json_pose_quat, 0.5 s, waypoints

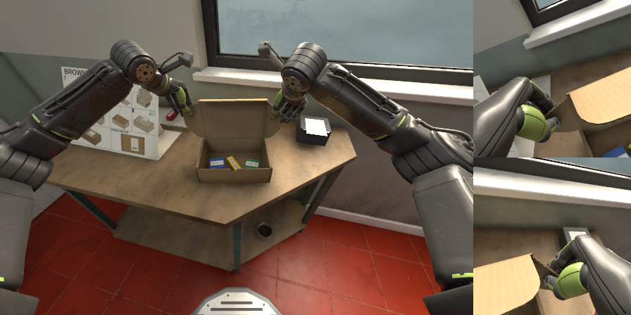R 590 -125 184, 25 31 -92, 75 -66 -2, 0, tips 16 36 123, 21 49 125, 5 47 122, -12 46 120, -27 49 109. L 613 154 182, 8 -26 -96, -100 -7 -7, 0, tips 16 -38 122, 21 -50 124, 6 -49 124, -13 -48 122, -27 -49 109. Base. Head 0 44. Camera 106 0 457, 72 0 -69, 0 -100 0
{"right": {"position": [0.590, -0.125, 0.184], "rotation": [0.092, -0.893, -0.403, -0.179], "gripper": 0.000, "thumb": [0.016, 0.036, 0.123], "index": [0.021, 0.049, 0.125], "middle": [0.005, 0.047, 0.122], "ring": [-0.012, 0.046, 0.120], "little": [-0.027, 0.049, 0.109]}, "left": {"position": [0.613, 0.154, 0.182], "rotation": [0.066, 0.722, -0.678, 0.119], "gripper": 0.000, "thumb": [0.016, -0.038, 0.122], "index": [0.021, -0.050, 0.124], "middle": [0.006, -0.049, 0.124], "ring": [-0.013, -0.048, 0.122], "little": [-0.027, -0.049, 0.109]}, "base": [0.000, 0.000, 0.000], "head": [0.000, 0.760]}

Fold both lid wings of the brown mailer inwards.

{"right": {"position": [0.589, -0.120, 0.185], "rotation": [0.095, -0.899, -0.384, -0.188], "gripper": 0.019, "thumb": [0.015, 0.024, 0.124], "index": [0.021, 0.065, 0.125], "middle": [0.004, 0.062, 0.124], "ring": [-0.012, 0.065, 0.122], "little": [-0.028, 0.063, 0.109]}, "left": {"position": [0.612, 0.152, 0.182], "rotation": [0.067, 0.721, -0.679, 0.119], "thumb": [0.020, -0.070, 0.105], "index": [0.019, -0.029, 0.113], "middle": [0.005, -0.038, 0.118], "ring": [-0.012, -0.044, 0.119], "little": [-0.028, -0.049, 0.109]}}
